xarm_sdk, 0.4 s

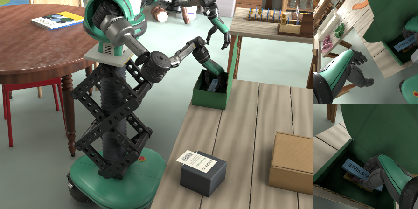R 467 11 852, 0 -1 -100, 100 -1 0, 32, tips 15 20 125, 21 67 126, 4 67 125, -12 66 121, -27 62 109. L 428 225 973, -21 1 -98, -98 0 21, 62, tips 15 -8 124, 21 -85 125, 4 -85 125, -12 -86 122, -27 -88 109. Base. Camera 669 -1776 1710, -23 85 -48, 96 27 3
right.set_servo_cartesian([467.4, 10.9, 852.1, -179.8, 0.4, 89.5])
right.set_gripper_position(283)
right.move_thumb(15.2, 20.0, 124.9)
right.move_index(20.6, 67.1, 125.5)
right.move_middle(4.1, 66.7, 124.7)
right.move_ring(-12.1, 66.2, 121.4)
right.move_little(-27.4, 62.2, 109.4)
left.set_servo_cartesian([428.4, 225.3, 973.3, 167.7, 0.5, -90.0])
left.set_gripper_position(549)
left.move_thumb(15.3, -8.2, 124.4)
left.move_index(21.5, -85.1, 125.2)
left.move_middle(4.5, -85.5, 125.3)
left.move_ring(-12.5, -86.2, 121.9)
left.move_little(-27.1, -87.7, 109.5)
base.move(0.0, 0.0, 0.0)

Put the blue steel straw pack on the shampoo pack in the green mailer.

right.set_servo_cartesian([467.4, 10.8, 852.5, -179.8, 0.4, 89.5])
right.set_gripper_position(392)
right.move_thumb(15.1, 14.8, 124.4)
right.move_index(20.6, 75.3, 125.6)
right.move_middle(4.1, 74.3, 124.8)
right.move_ring(-12.1, 75.9, 121.4)
right.move_little(-27.4, 73.8, 109.4)
left.set_servo_cartesian([428.3, 225.3, 973.3, 167.7, 0.5, -90.0])
left.set_gripper_position(552)
left.move_thumb(15.4, -7.6, 124.4)
left.move_index(21.4, -85.2, 125.2)
left.move_middle(4.5, -85.6, 125.3)
left.move_ring(-12.4, -86.4, 121.9)
left.move_little(-27.1, -87.1, 109.5)
base.move(0.0, 0.1, 0.0)
